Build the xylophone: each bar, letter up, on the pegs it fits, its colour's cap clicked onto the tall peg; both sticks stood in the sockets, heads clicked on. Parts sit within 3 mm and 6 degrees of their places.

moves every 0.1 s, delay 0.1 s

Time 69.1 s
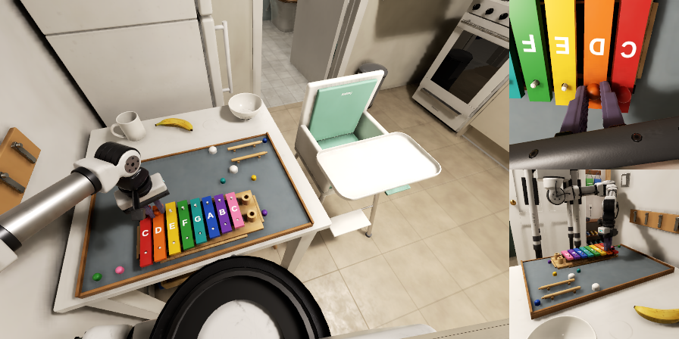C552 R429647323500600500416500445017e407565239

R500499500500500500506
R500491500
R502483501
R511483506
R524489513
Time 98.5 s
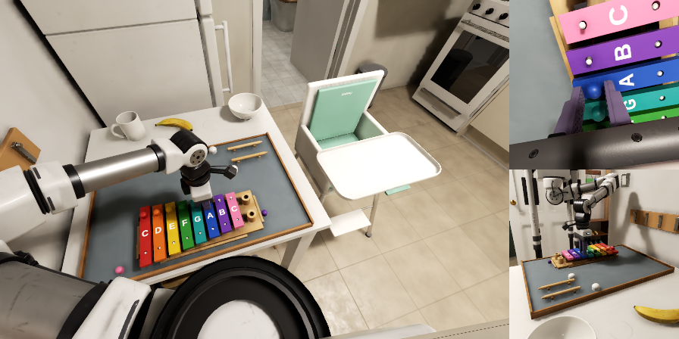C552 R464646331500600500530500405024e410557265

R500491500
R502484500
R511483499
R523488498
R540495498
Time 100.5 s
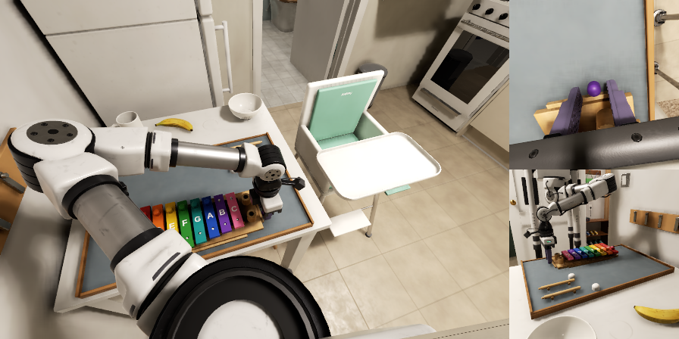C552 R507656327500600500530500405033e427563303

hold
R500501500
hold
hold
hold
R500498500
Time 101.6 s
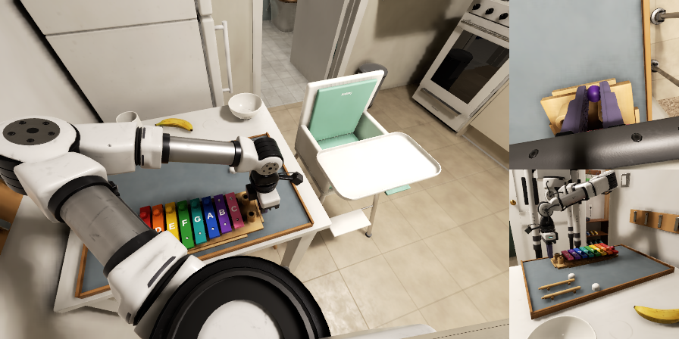C552 R504647328500600500530500405016e425559300

R447476508
R444485509
R448492508
R460500506
R473505504
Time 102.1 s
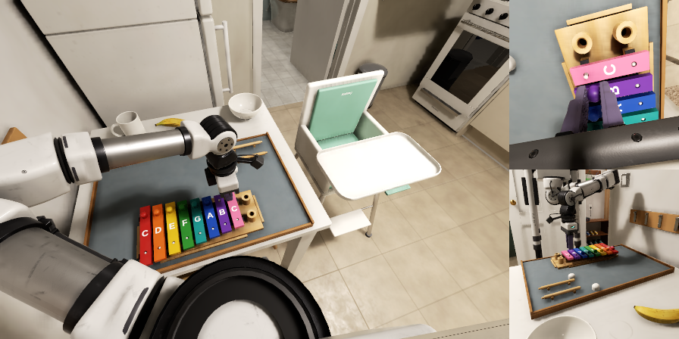C552 R478638332500600500530500405016e414553276

R487505502
hold
R500501500
hold
hold
hold
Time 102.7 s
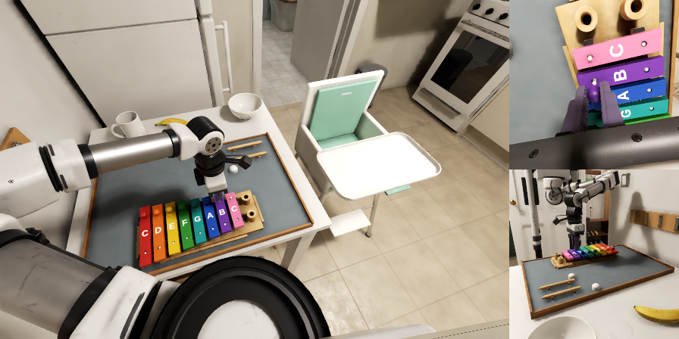C552 R473640333500600500530500405016e412553272

hold
R501500500
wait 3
R500508500
R500515500
R500515500
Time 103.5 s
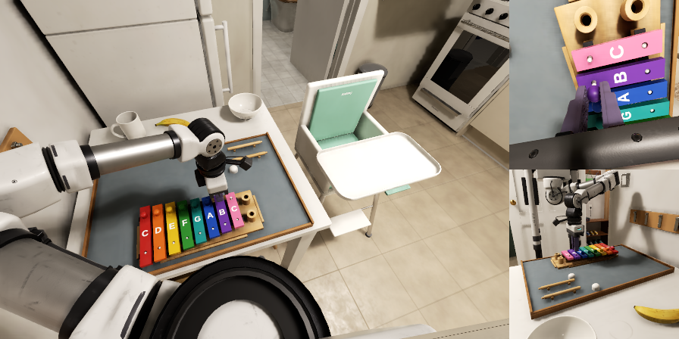C552 R474642333500600500530500405016e412554272

R500511500
R500507500
R500505500
R500506500
R500506500
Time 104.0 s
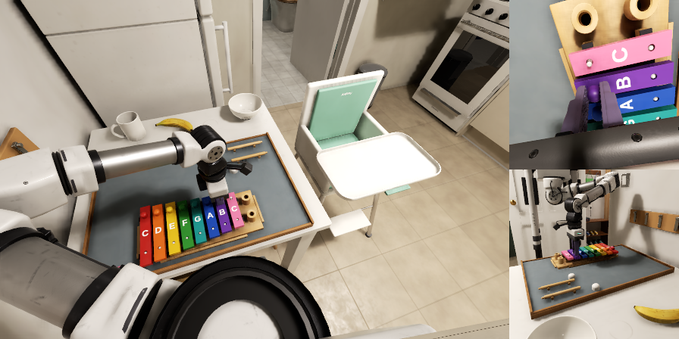C552 R473646333500600500530500405016e412556274

hold
hold
R501504500
R501506500
R501506500
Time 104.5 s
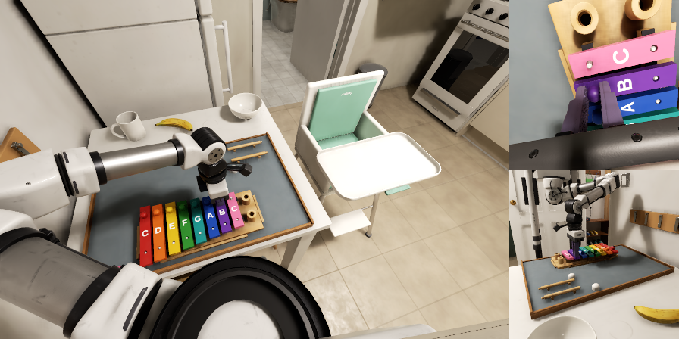C552 R473647333500600500530500405016e412557274

R501506500
hold
hold
R501503500
R501500500500500500510
R501500500500500500508
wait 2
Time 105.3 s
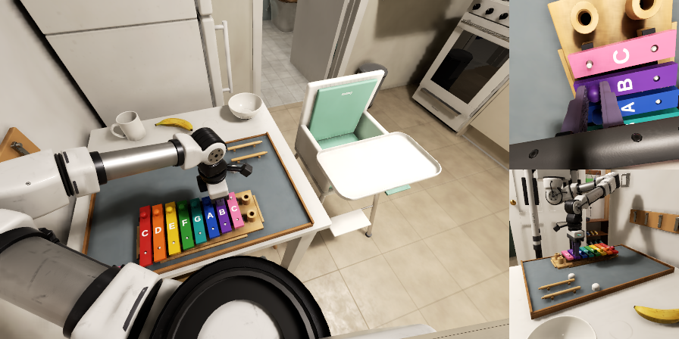C552 R473647333500600500530500405017e412557274

R500498500500500500507
R500490500
R498483498500499500500
R489483492500496500500
R478488484500492500500
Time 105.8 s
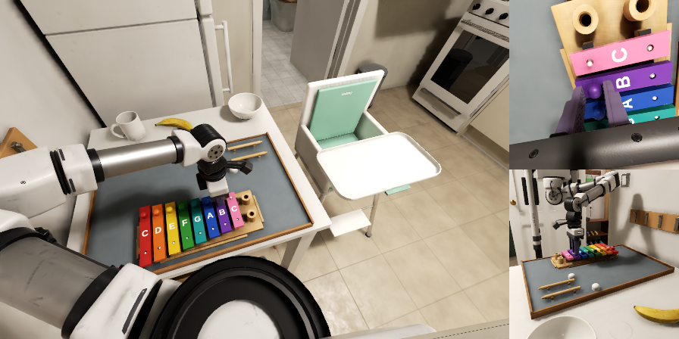C552 R473643333500600500530500405025e412555273

R464494473500486500500
R453498465500481500500
R447501461500476500500
R446502460500473500500
R445503459500470500500
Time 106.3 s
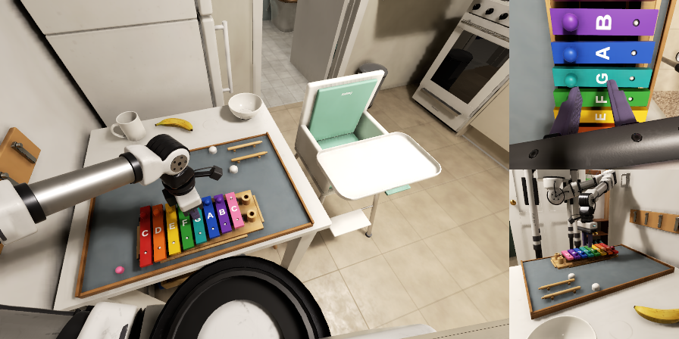C552 R451640317500600500559500420033e410550239

R445503459500469500500
R445504459499470500500
R446506460499472500500
R449509461500476500500
R454513465500480500500
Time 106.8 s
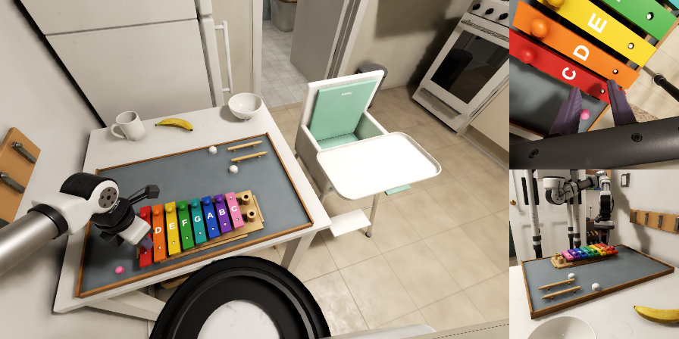C552 R423643296500600500592500461033e418549211

R467517475500486501500e506513481
R481518486499492501500
R492512494500496501500
R497505498500499500500
hold
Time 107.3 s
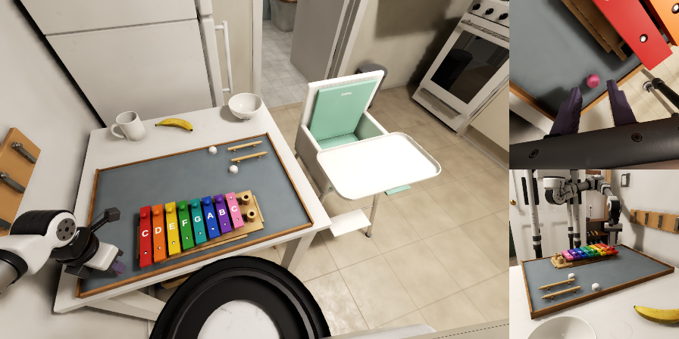C552 R410650287500600501598500478033e420554204

hold
R500513501
R500524500
R500522500
R500511500500500500467
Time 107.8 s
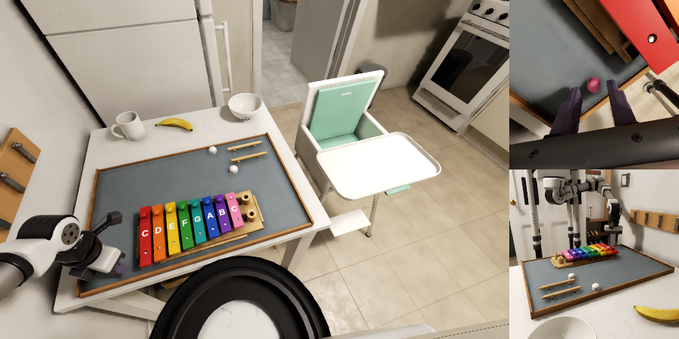C552 R410655287500600500598500478033e418557206

R500504500
hold
hold
hold
hold
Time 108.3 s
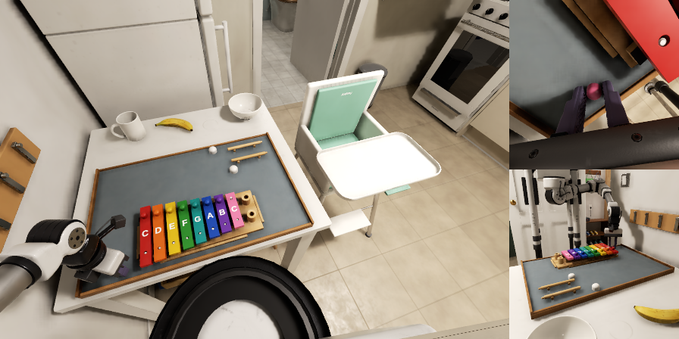C552 R410658287500600500598500478017e418559206

R500498500
R501487501
R504475503
R517467512
R532466522
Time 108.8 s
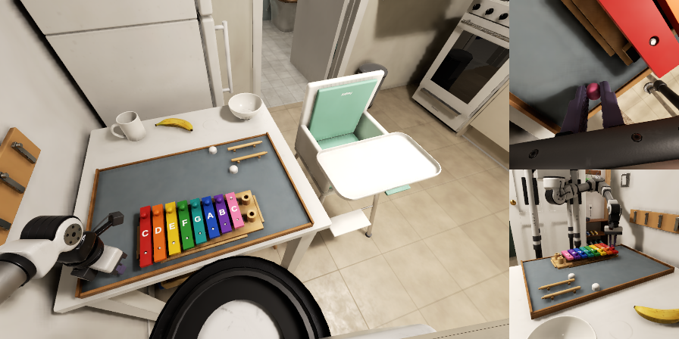C552 R411653287500600500598500478016e419555206

R546473532e490497522
R554483536e483510530
R557490539e481508544
R557493539500500500500e482501554
R557494540e485499563
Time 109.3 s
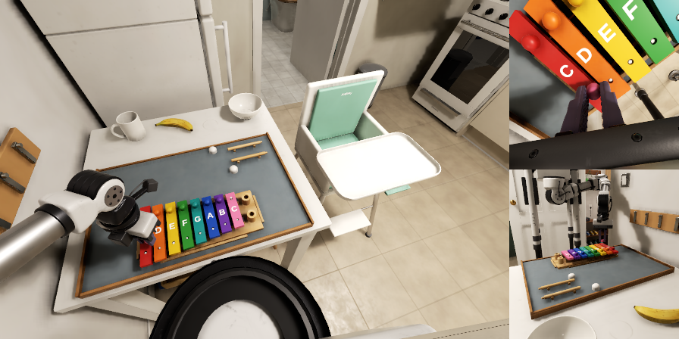C552 R434641303500600500598500478016e414553220

R557495539
R557495539
R557495539
R555497538501499500500
R551500535
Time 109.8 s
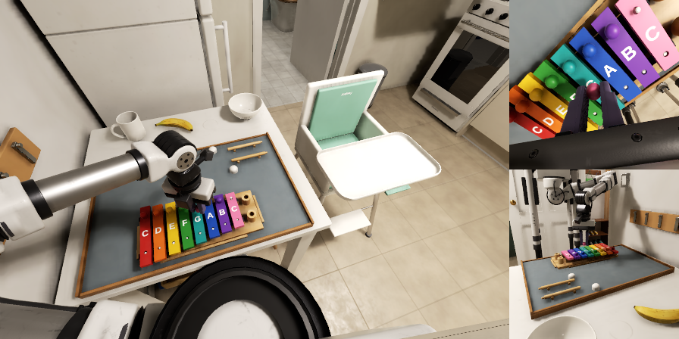C552 R464638323500600500598500478016e409552256

R540504527
R527506518
R513505508
hold
hold
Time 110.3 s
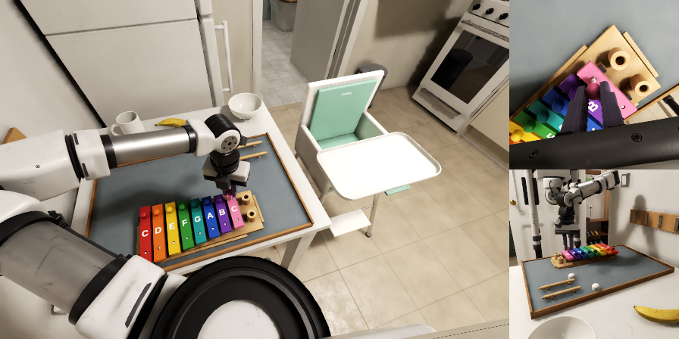C552 R482640334500600500598500479016e415554280

hold
hold
hold
R499500501
hold
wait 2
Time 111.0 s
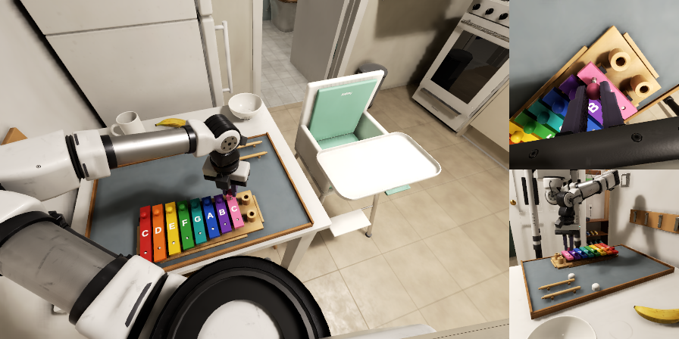C552 R482640335500600500598500479016e415554280

R500508499
R500515499
R500515500
R499511500
R500507500
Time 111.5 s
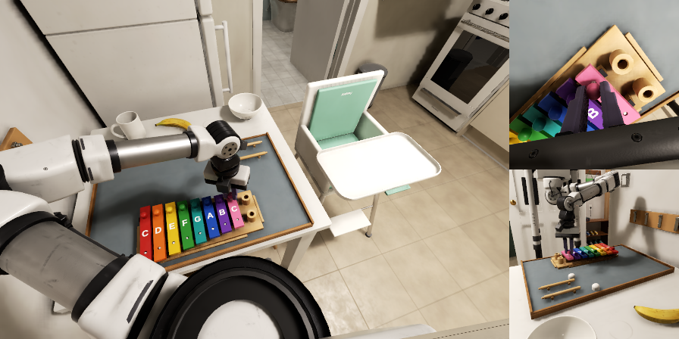C552 R482644334500600500598500479016e415557281

R500505500
R500504500
R500503500
hold
hold
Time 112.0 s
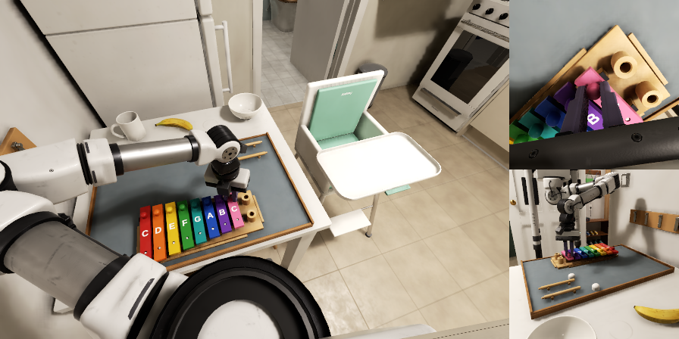C552 R482647335500600500598500479016e414558281

hold
R500503500
R500506500
R500506500
R500506500
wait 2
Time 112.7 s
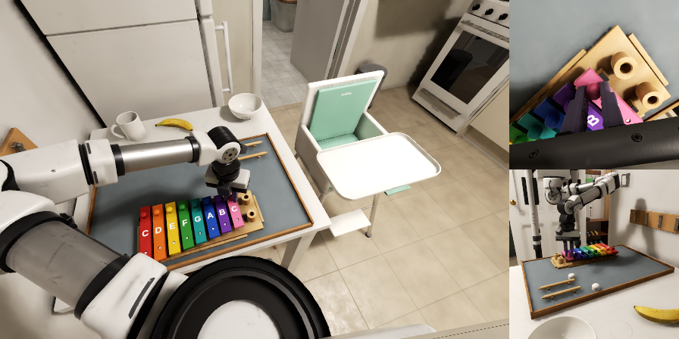C552 R482647335500600501598500479016e414559282

R500503500
R500500500499500500510
R500500500500500500508
hold
hold
hold
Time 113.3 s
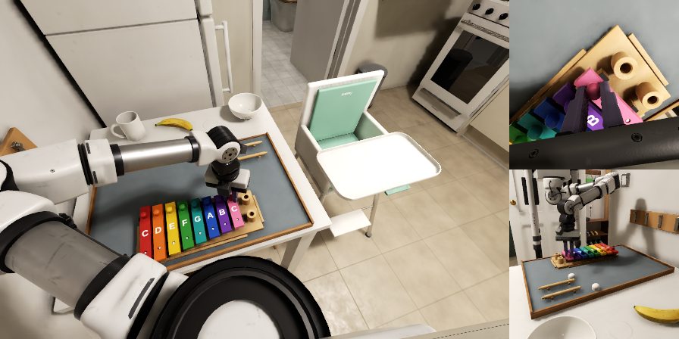C552 R482647335500600500598500479016e414558282

hold
hold
hold
R500498500500500500503
R500490500
R500483502501498500500
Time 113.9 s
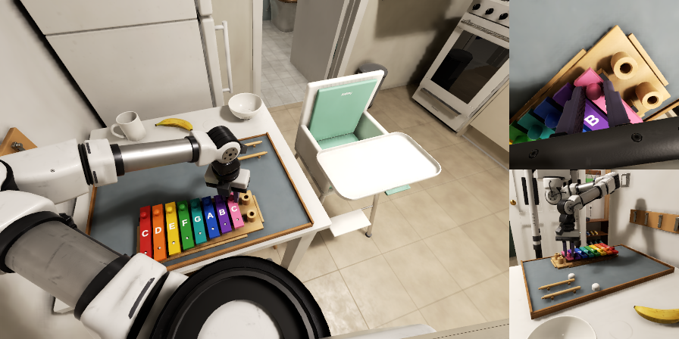C552 R482647335500600500598500479024e414558282

R503484512504490500500
R506491524507481499500
R508497534511471500500
R507500538514464501500
R506501538515460504500
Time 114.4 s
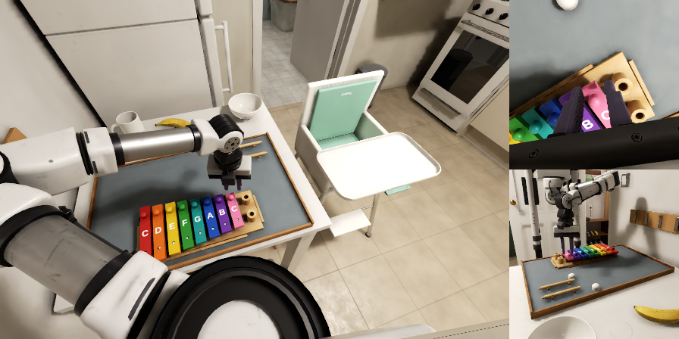C552 R484641343499600510600500504027e416555284

R505502535515458506500e520501536
R505502533515457508500
R504502531513457510500
R503501529511458512500
R502502527510458514500
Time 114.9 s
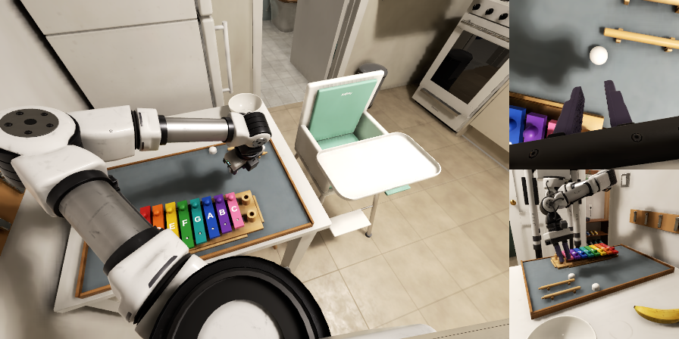C552 R486642361474593525571501571027e429556304

R503503527508458515500
R504503527505458516500
R505505527502459516500e560520540
R506506527501462515500e564516534
R506508523500470511500e554518525
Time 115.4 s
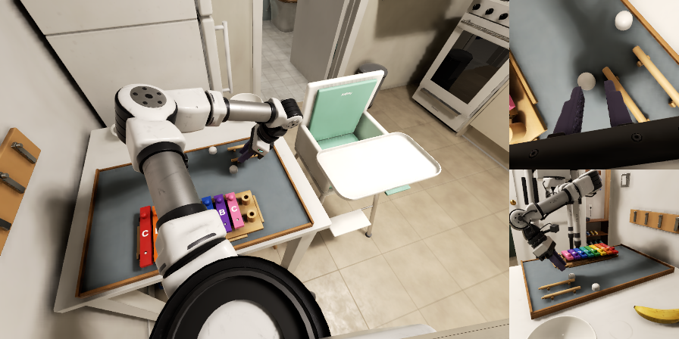C552 R488644376439579501503501600027e456563327

R505508518499479508500
R502506509499489504500
R501503504
hold
R500500500
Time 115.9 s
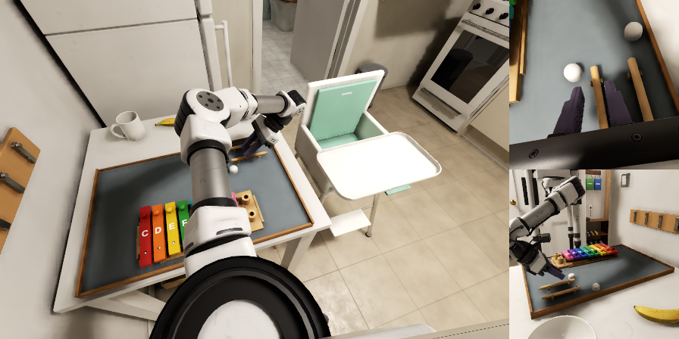C552 R490647383432570478470500595027e473571334

R500502500
R499509500
R499517500
R499519500
R500516501
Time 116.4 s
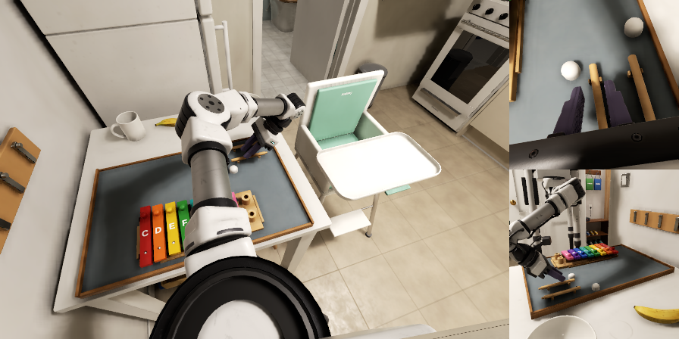C552 R490650383432571479470500595027e474573335

R500511500
R500507500500500500473
hold
R500501500
hold
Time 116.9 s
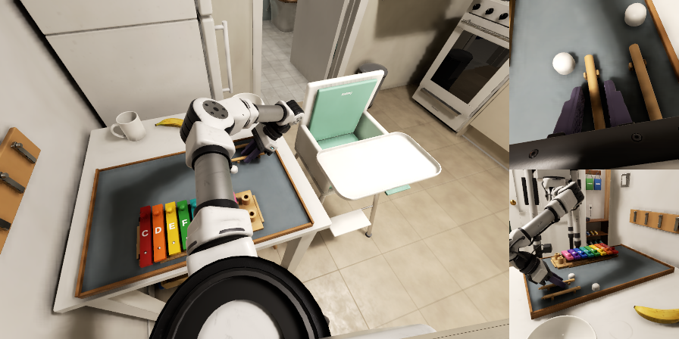C552 R490656383432571479470500595026e475576335

hold
hold
R500499500
R500492500
R500484498501500499500
R501480489502500494500
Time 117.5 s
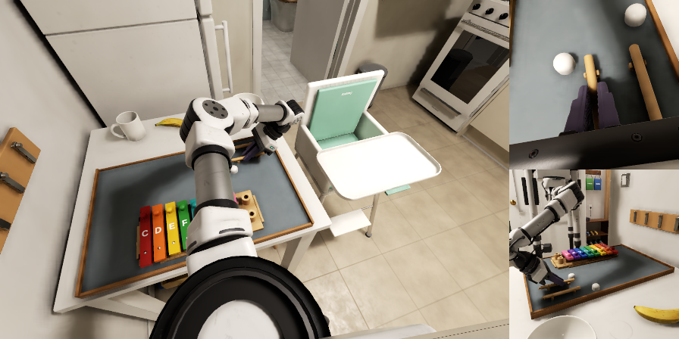C552 R490655383432571479470500595010e474575335

R502481478504500487500e464470486
R503482465507500477500e445458473
R505482454510499469500
R508483449511499463500
R510484450511500460500
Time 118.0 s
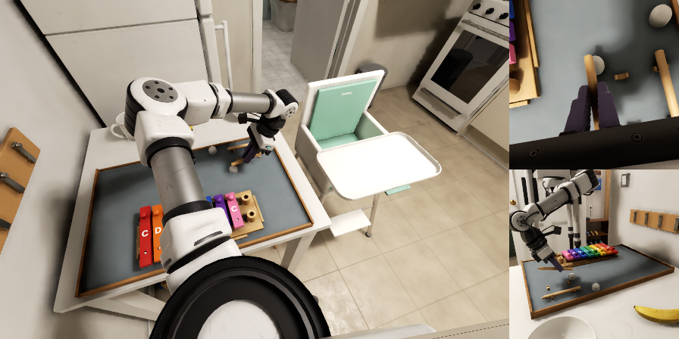C552 R491645370456589487471499596010e452559324

R510484452512500460500
R510482453512500459500e427528410
R510481452512500459500e436545399
R510480450512500459500e453558393
R509482448511500463500e470562390
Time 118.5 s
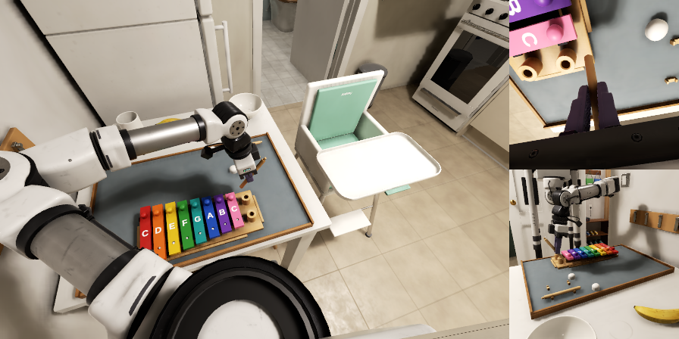C552 R496636344524597507471500596010e413566282

R507486451510500468500e489564396
R505496463508500477500
R504505477505500486500
R502508489502500493500
hold
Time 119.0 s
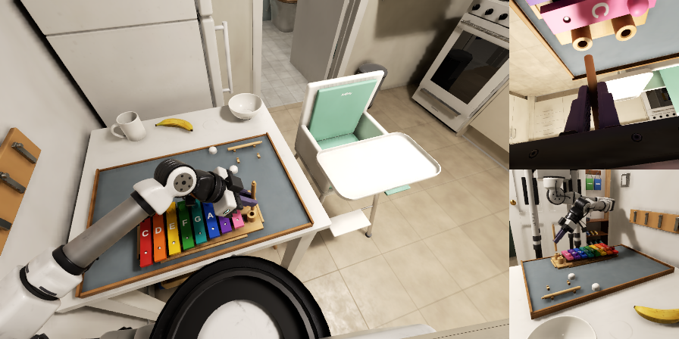C552 R499632323566572521470499595010e407593238

hold
hold
R498503501
R496505501
R496505501
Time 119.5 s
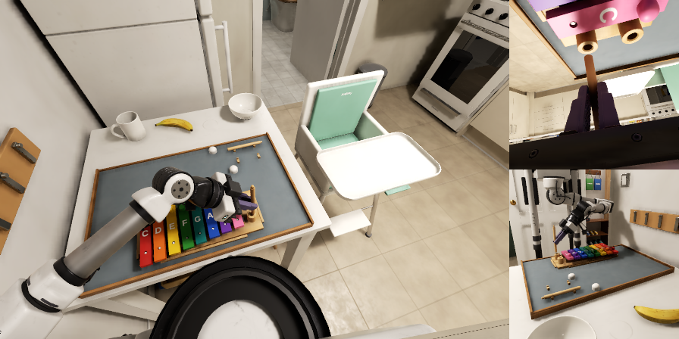C552 R499633323568570521470500595010e408595235

R498504501
R500505500
R500506500
R500507500
R500507500
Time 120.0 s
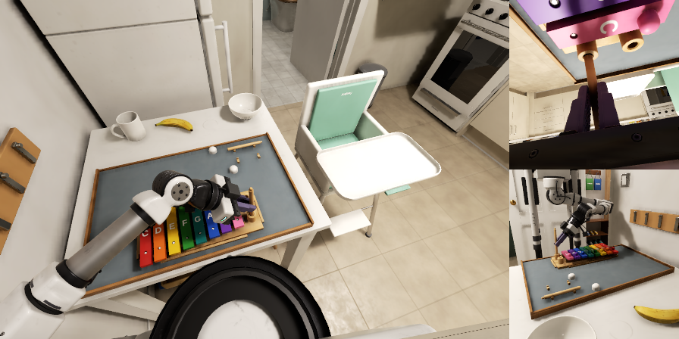C552 R498636323568570521470500595010e408596235

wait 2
R500500500
hold
R500501500
R500505500
R500510500
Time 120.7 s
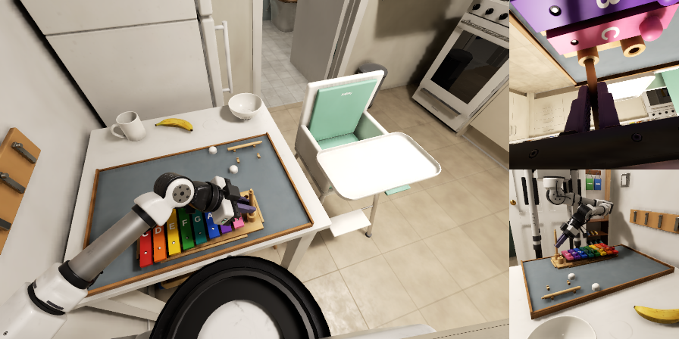C552 R498638323568570521470499595010e408597235

R500513500
R500512499499500500514
R500508499
R500503500
hold
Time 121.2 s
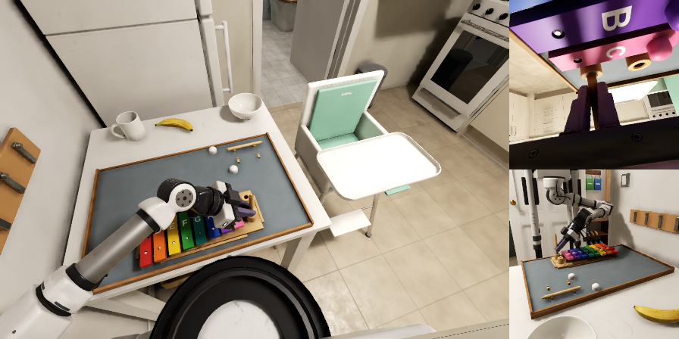C552 R498643323568571521470500595016e409599234

hold
hold
R499499500
R493492498
R486483496500500501500e500494487
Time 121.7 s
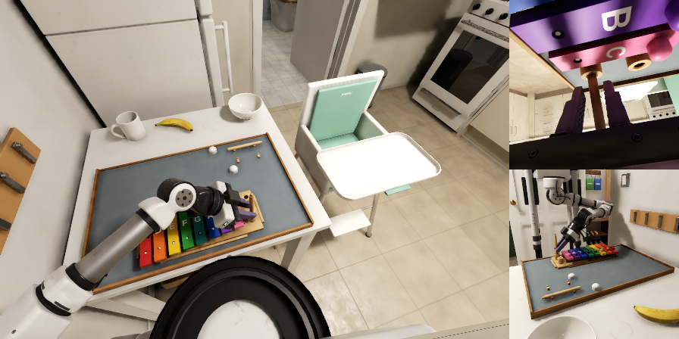C552 R498643323568571521470500595024e409599234

R486473495500500503503
R490464497498500506500
R494453500496500511500
R496446504495500516500
R497448515494500519500
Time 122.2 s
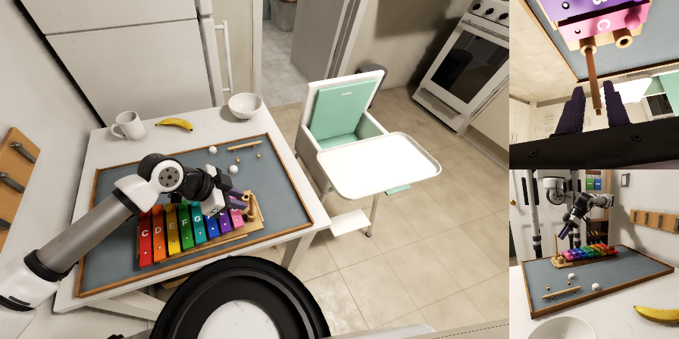C552 R492624321558579518470500595027e407585234

R497458528493500521500
R497480543492500524500e516436579
R496502553491500526500
R496520556491500528500
R494529556491500530500e544479589
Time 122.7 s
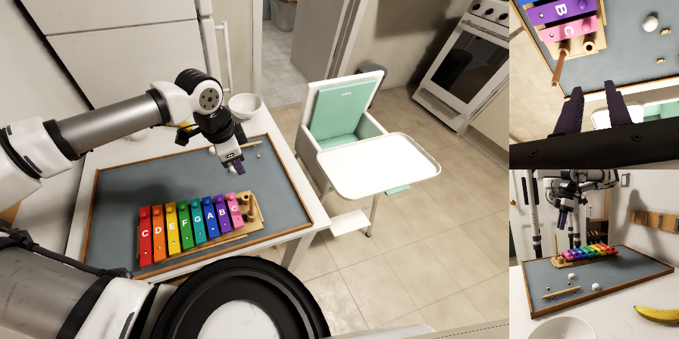C552 R490613340521598506470501595027e412551268

R493533554491500531500e549500587
R493534554491500530500e556508581
R494533554491500530500e563510573
R494531554492500529500
R494532553492500527500e571522557
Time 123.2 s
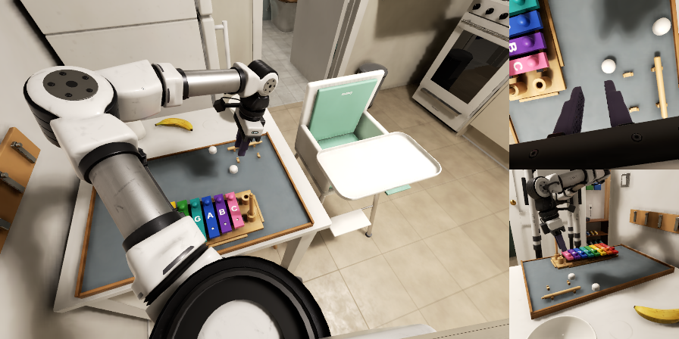C552 R488628369469594490470501595027e439548311

R494532553492501525500e573530549
R496532550494501522500
R497531544495501518500
R497528532497501513500
R497522520498501509500
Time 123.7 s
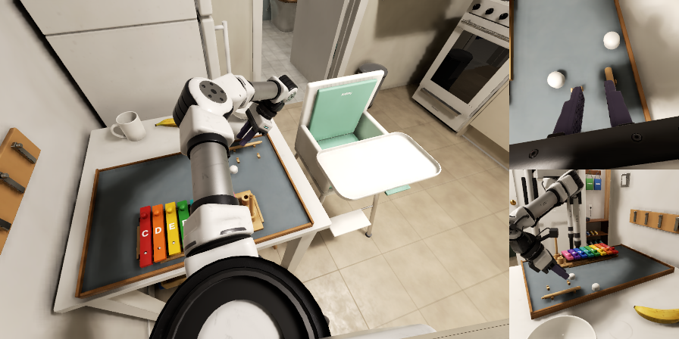C552 R486645395435573479470500595027e479569336

R497513509
R497506503
hold
R499502500500500500500
hold
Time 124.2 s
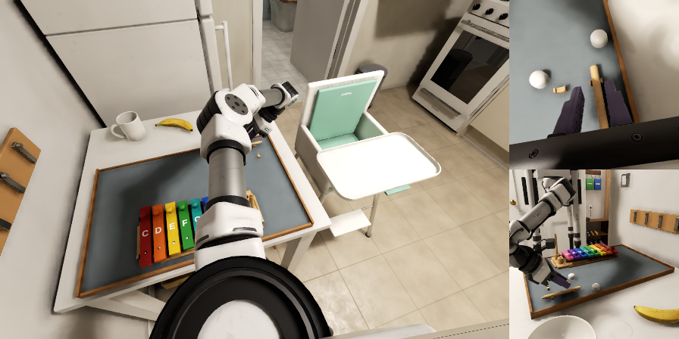C552 R486648398432571479470500596027e484573337

hold
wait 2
R500506501
R500513501
R500516501
R500515501
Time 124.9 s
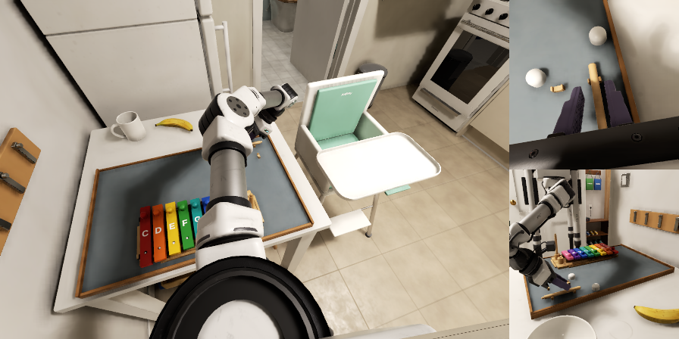C552 R486651398432571479470500596027e485576337

R500511500
R500508500500500500472
hold
hold
hold
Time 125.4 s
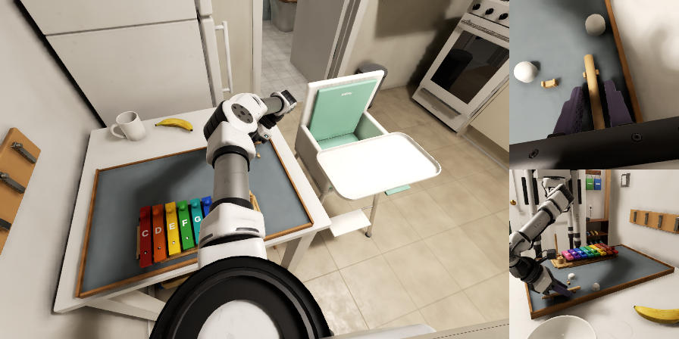C552 R486656398432571479470500595016e486579337

hold
hold
R500499500
R500492500
R500484498501500499500
R501481490502500494500
